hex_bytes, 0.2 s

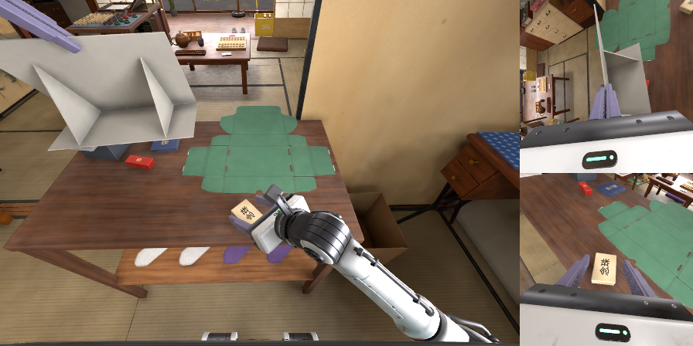R -33 476 274, -52 65 56, 73 0 68, 80. L -403 160 497, 36 79 50, 12 50 -86, 3. Base. Head 0 50. Camera 1276, 0 77 64, 100 0 0

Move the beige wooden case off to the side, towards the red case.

7907FB86580080080060C800800800800800800FFF800800800800800
